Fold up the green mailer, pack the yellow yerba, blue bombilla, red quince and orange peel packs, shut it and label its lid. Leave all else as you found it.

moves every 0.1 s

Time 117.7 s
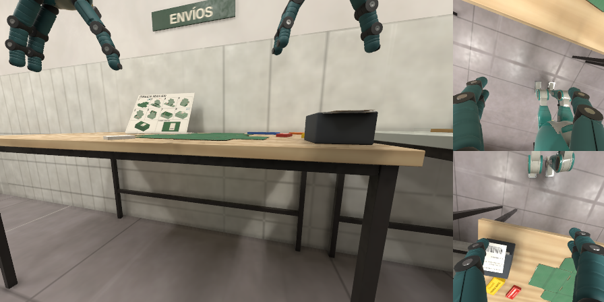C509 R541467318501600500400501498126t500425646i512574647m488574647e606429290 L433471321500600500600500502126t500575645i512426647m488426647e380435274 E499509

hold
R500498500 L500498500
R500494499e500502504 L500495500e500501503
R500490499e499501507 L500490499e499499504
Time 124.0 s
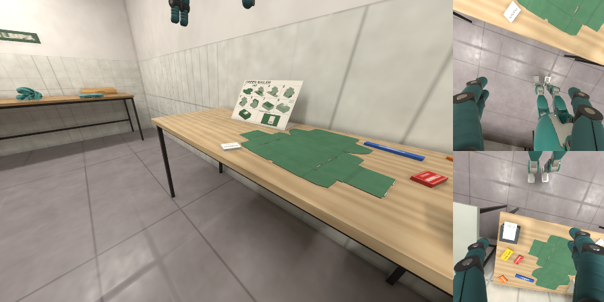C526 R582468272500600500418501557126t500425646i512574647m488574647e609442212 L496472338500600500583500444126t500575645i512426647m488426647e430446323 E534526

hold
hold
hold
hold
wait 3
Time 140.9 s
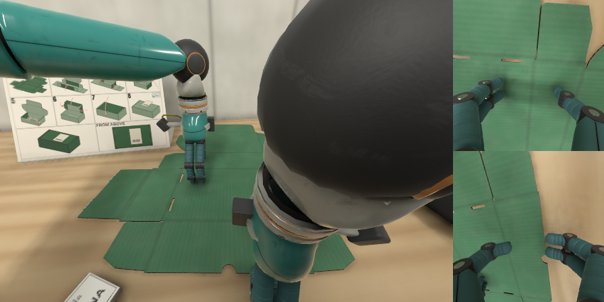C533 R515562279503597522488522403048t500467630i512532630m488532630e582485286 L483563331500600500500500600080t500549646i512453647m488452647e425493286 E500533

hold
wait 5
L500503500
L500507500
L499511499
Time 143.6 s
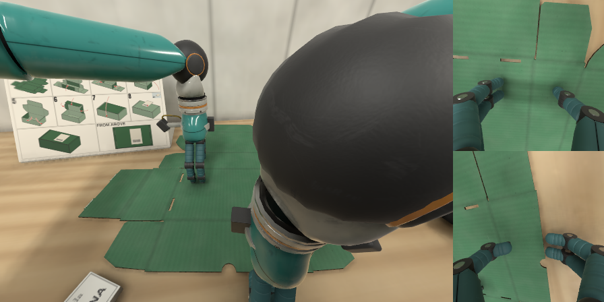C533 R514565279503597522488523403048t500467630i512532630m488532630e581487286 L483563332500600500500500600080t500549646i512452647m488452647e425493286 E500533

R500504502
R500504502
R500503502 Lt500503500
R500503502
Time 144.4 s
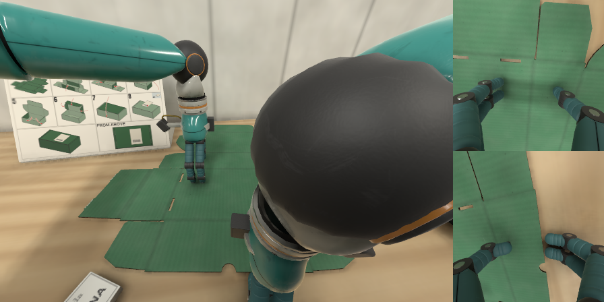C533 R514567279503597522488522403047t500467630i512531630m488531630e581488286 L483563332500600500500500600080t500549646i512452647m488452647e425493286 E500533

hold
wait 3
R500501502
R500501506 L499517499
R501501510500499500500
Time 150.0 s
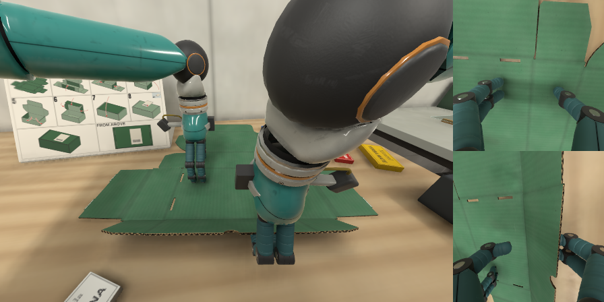C533 R515557292500596528500528404049t500467630i512534631m488534631e583474288 L483563332500600500499500600081t500550646i512452647m488452647e426493286 E500533

R500481528503500500500i500499500
R499486532502500500500m500497499
R499493534i500496499 Li500499501
R499500533m500495498
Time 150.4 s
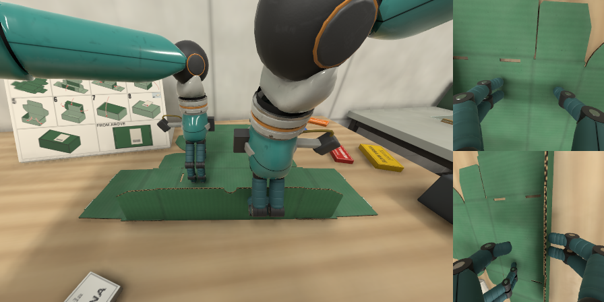C533 R515552304500595530500530405051t500467630i512535632m488535632e584469288 L483563332500600500499500600081t500550646i512452646m488452646e425493286 E500533

R500506530i500495498 Lm500502501
R500510526i500494498m500494498
R500508517 L499519497t500497500
Rm500495499
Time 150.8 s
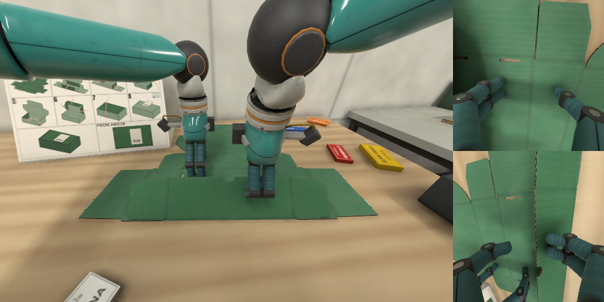C533 R515555312500595530500530405047t500467630i512531630m488532630e583470289 L483563332500600500499500600081t500550645i512451646m488451646e425493286 E500533

hold
hold
R500504504i500498500 Li500500502m500503502
R500506506501500500500m500498500 Lt500497501
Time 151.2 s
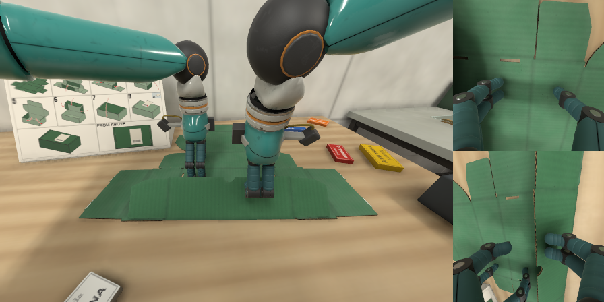C533 R515555312500595530500530405046t500467630i512531630m488531630e583470289 L483563332500600500499500600081t500550645i512452646m488452646e426493286 E500533

R500507506i500499501
R500507506m500499501
R501507507
R501507507i500500502
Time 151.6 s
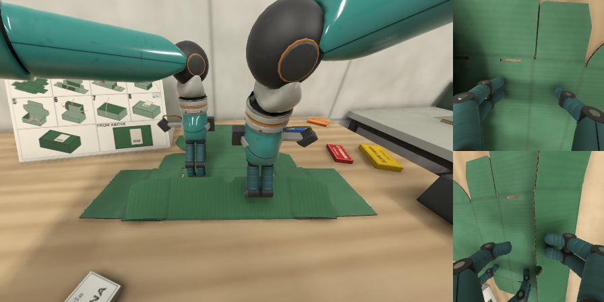C533 R515556313500595531501531405047t500467630i512531629m488531629e583471289 L483563332500600500499500600081t500550646i512452647m488452647e426493286 E500533

Rm500500502 Lt500496501
Lm500502501
Li500499501
Ri500500503 Lt500495500
Ri500501503m500500503
Rm500501503
R501506505 Li500499501
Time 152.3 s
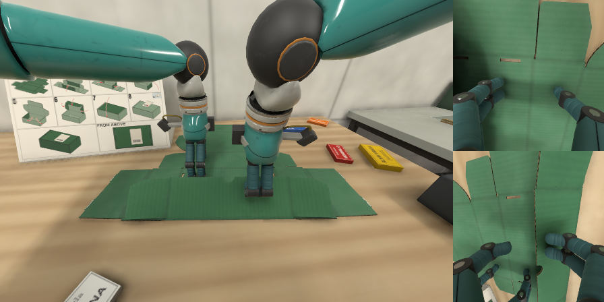C533 R515556314500595530501530405047t500467630i512531630m488531630e583471289 L483563332500600500499500600081t500550646i512452647m488452647e426493286 E500533

Lt500495500
hold
Lm500502500
hold
R501506504i500501503 Lt500494501
Li500499501
Rm500501502 Lm500502501
R501507505
Ri500501502
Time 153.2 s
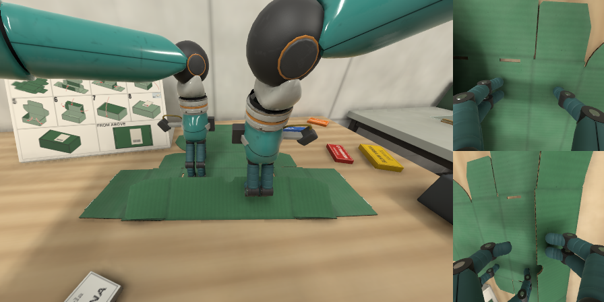C533 R515555314500595530501530405048t500467630i512532631m488532631e583471289 L483563332500600500499500600081t500549646i512452646m488452646e426493286 E500533

R501507504
hold
Lm500503501
Lt500494500i500500501
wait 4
Ri500501501
hold
Rm500501501
R501508504 Li500501501m500504501
hold
Ri500500502
hold
Lt500493501
Li500501502m500504502
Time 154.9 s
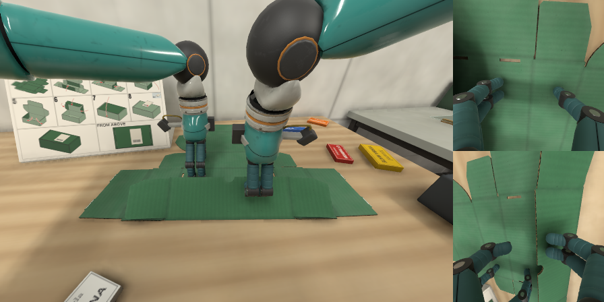C533 R515556314500595530501530405048t500467630i512532630m488532630e583471289 L483563332500600500499500600081t500549645i512452646m488452646e426493286 E500533

R500497496500500500500
R501491484498501500500
R501489473495501500500m500500501
R501491467490500500500m500499500 Lt500494500i500502501m500505501
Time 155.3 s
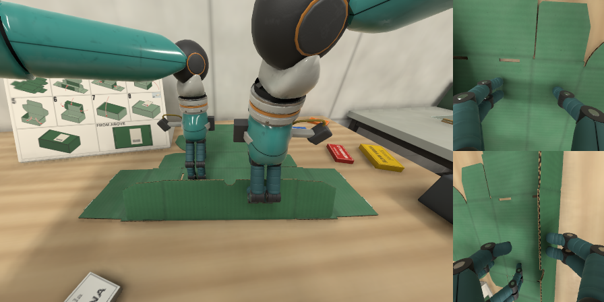C533 R515551305500597525500525403049t500467630i512533632m488533632e584468288 L483563332500600500499500600080t500549646i512451647m488451647e425493286 E500533

R503488465485502500500m500499499 L498519496
R508482464482507500500i500499499
R515483465484514501500
R524490468490521501500
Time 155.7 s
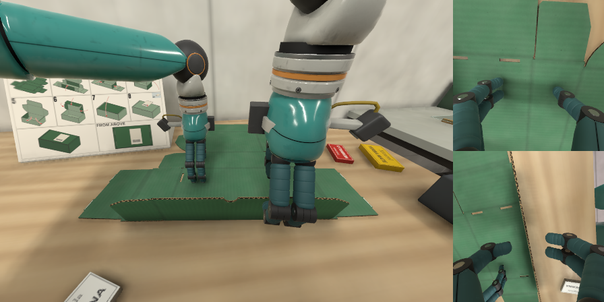C533 R520544289500600504484504401048t500467630i512532631m488532631e589465286 L483563332501600500499500600080t500549646i512451647m488451647e426493286 E500533

R531498471495526501500i500500499
R533503473497528500500 Lt500494500i500503500m500506500
R529509480498528500500e526502485
R522516491499529500500
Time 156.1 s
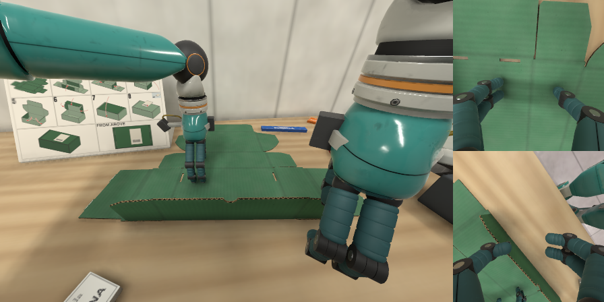C533 R533546278500600501445501416048t500467630i512532631m488532631e602465280 L483563332501600500499500600081t500549645i512452646m488452646e425493286 E500533

R517521498499529500500
R516523501499528499500
R513518501500522499500
R506508501500511500500
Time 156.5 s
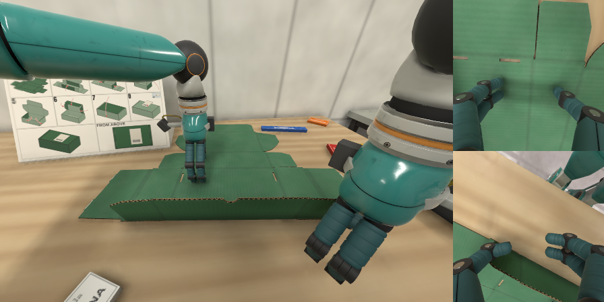C533 R539554278501600501419501441048t500467630i512532631m488532631e608470276 L483563332501600500499500600081t500549645i512451646m488452646e425493286 E500533

Li500503502
hold
hold
L499519497
Lm500506502
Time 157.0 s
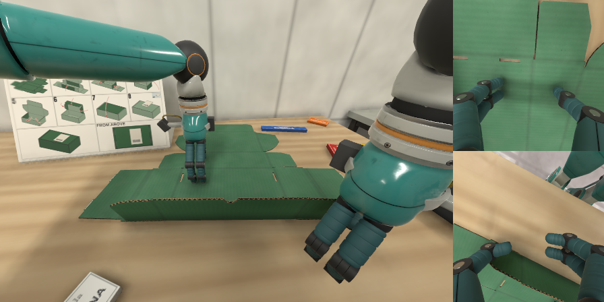C533 R539554278501600501419501442048t500467630i512532631m488532631e609471275 L483563332500600500499500600081t500549645i512451646m488451646e426493286 E500533

R499502502 Li500504502
hold
R500502502 Lt500494501m500507501
hold
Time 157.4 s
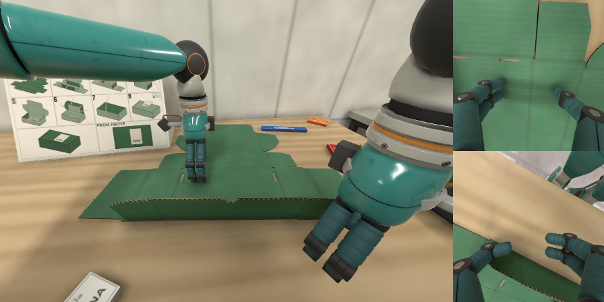C533 R539554278501600501419501442048t500467630i512532631m488532631e608471276 L483563332500600499499501600081t500549645i512451647m488452647e426493286 E500533

Li500504501
R500503502
R501512502499499500500
R502521502
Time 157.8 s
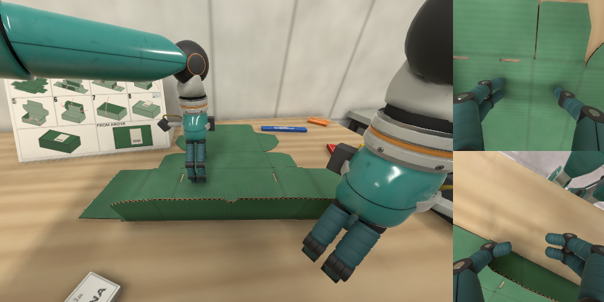C533 R539556278501600500419501441048t500467630i512532631m488532631e608472276 L483563332500600500499500600080t500549646i512452647m488452647e426493286 E500533

R503525503500499501500 Lt500493501
R504524504500499501500
R501516510 L498519497
R499508518 Lt500493500
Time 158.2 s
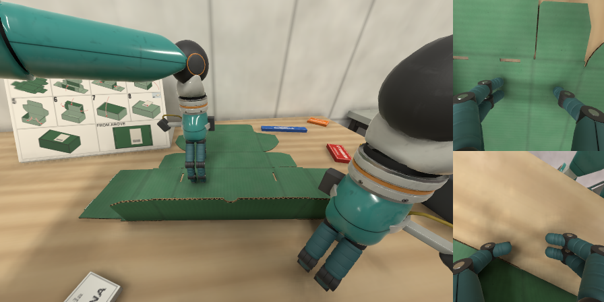C533 R540565279500600500420500440048t500467630i512532631m488532631e608478275 L483563332500600500499500600080t500549646i512452647m488452647e425493286 E500533

R498504522500501500500
R499503523
R500502524500499500500 Lm500507500
R501501526500495500500
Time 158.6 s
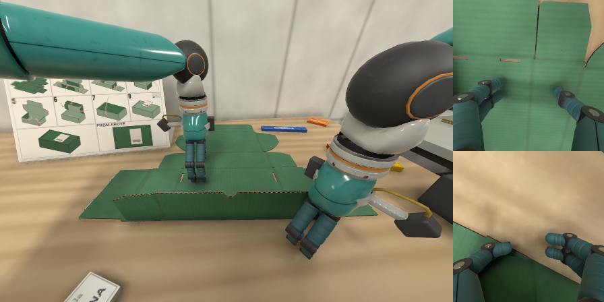C533 R540566289500600500420500440048t500467630i512532631m488532631e606478276 L483563332500600500499500600080t500549646i512452647m488452647e425493286 E500533

R500501520499489500500
R498501513499484500500e494494505
R498500510500482500500
R497499510500481500500
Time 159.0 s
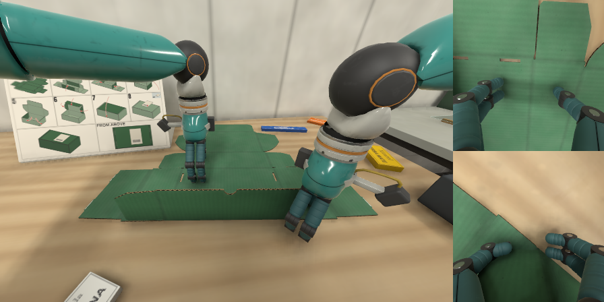C533 R539566295500600500434500425048t500467630i512532631m488532631e604476278 L483563332500600500499500600080t500549646i512452647m488452646e425493286 E500533

R493497510500477500500t500499500 Li500504501
R486493510500474500500
R480488508500481500500
R476484505500491500500 Lt500492500
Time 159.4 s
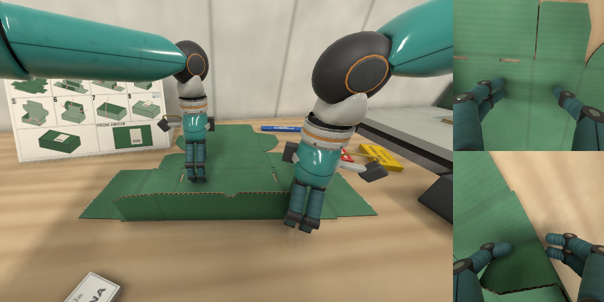C533 R534563299500600500462500408049t500466630i512532631m488533631e599474281 L483563332500600500499500600080t500549646i512452646m488452646e425493286 E500533

R473485502500503500500
R471488499500513500500m500498499
R473493497500521500500t500501499m500497499
R477498495499526500500m500497499e482502507 Lm500507501
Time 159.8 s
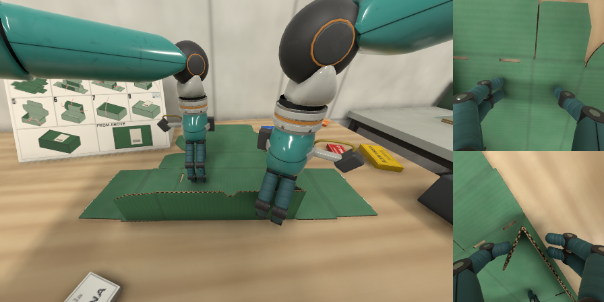C533 R523558298500600500448500414050t500466630i512532631m488534631e591473285 L483563332500600500499500600080t500549645i512452646m488452646e425493286 E500533

R482500495499526500500t500501500m500497499
R486501495500524500500m500497499 Li500505501
R489501495500521500500t500501501
R492501496499517500500t500502501
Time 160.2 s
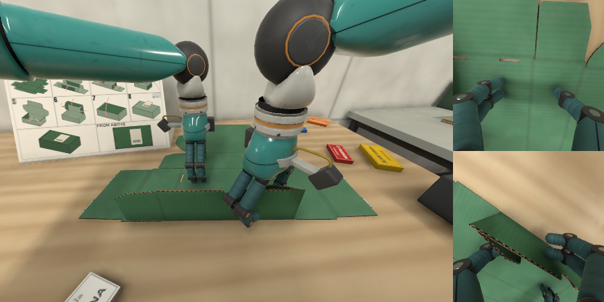C533 R516558295500600500422500438049t500466630i512532631m488531630e586475287 L483563332500600500499500600080t500549645i512452646m488452646e426493286 E500533

R496501499499510500500
hold
hold
hold
Rm500500501
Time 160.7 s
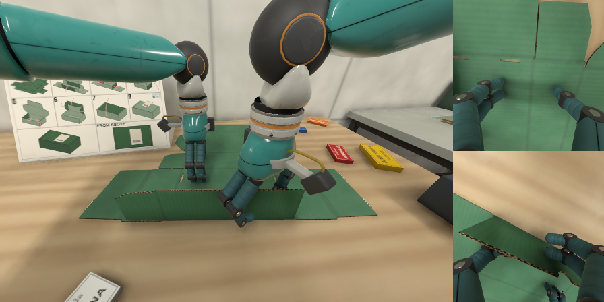C533 R516558294500600500417500445047t500467631i512532631m488531630e585476287 L483563332500600500499500600080t500549645i512452646m488452646e425493286 E500533

R500501502500499500500t500501501m500501501 Lm500507502
R504499505500489500500
R509498508500479500500 Lt500492501i500505502
R512496508500477500500
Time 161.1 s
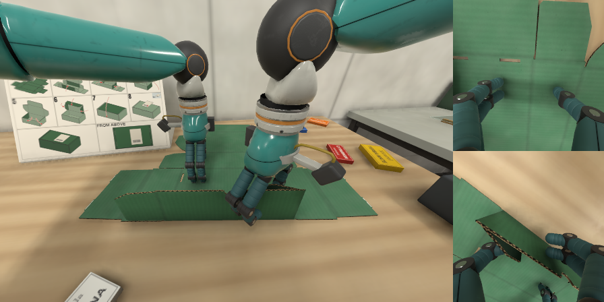C533 R518557296500600500430500429048t500467632i512532631m488533631e587474287 L483563332501600500499500600080t500549646i512452647m488452647e426493286 E500533

R513495507500481500500
R512495506500483500500t500499500 Lm500507501
R513495506500483500500
R519489506500482500500 Li500505501
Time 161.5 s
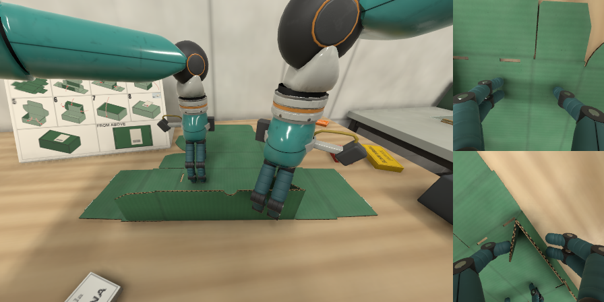C533 R524554298500600500452500412049t500466632i512532631m488533631e592471285 L483563332501600500499500600080t500549646i512452647m488452647e426493286 E500533

R524483506500483500500t500500499m500498499
R520478506500498500500t500501498e517481492
R512478506499514500500e510483495 Lt500492500m500507500
R509486511499521499500 Li500505500
